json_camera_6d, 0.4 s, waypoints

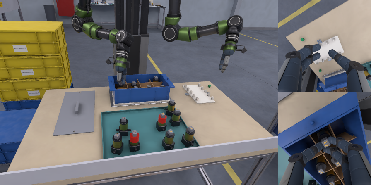R -99 -57 976, -5 80 59, 19 -57 80, 1, tips 0 -10 144, 12 15 146, -12 2 145. L 474 -136 989, -5 85 52, -35 47 -81, 17, tips 0 18 146, 12 -17 147, -12 -16 146. Base. Camera 561, 5 -85 -52
{"right": {"position": [-0.099, -0.057, 0.976], "rotation": [-0.980, -0.157, 0.126, 0.194, -0.574, 0.796], "gripper": 0.001, "thumb": [0.000, -0.010, 0.144], "index": [0.012, 0.015, 0.146], "middle": [-0.012, 0.002, 0.145]}, "left": {"position": [0.474, -0.136, 0.989], "rotation": [0.935, 0.221, -0.276, -0.350, 0.472, -0.809], "gripper": 0.017, "thumb": [0.000, 0.018, 0.146], "index": [0.012, -0.017, 0.147], "middle": [-0.012, -0.016, 0.146]}, "base": [0.000, 0.000, 0.000]}

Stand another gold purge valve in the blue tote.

{"right": {"position": [-0.099, -0.053, 0.979], "rotation": [-0.981, -0.150, 0.120, 0.185, -0.573, 0.798], "gripper": 0.000, "thumb": [0.000, 0.003, 0.138], "index": [0.012, -0.001, 0.139], "middle": [-0.012, -0.001, 0.143]}, "left": {"position": [0.474, -0.136, 0.990], "rotation": [0.935, 0.221, -0.276, -0.350, 0.472, -0.809], "gripper": 0.016, "thumb": [0.000, 0.017, 0.145], "index": [0.012, -0.017, 0.147], "middle": [-0.012, -0.016, 0.146]}, "base": [0.000, 0.000, 0.000]}
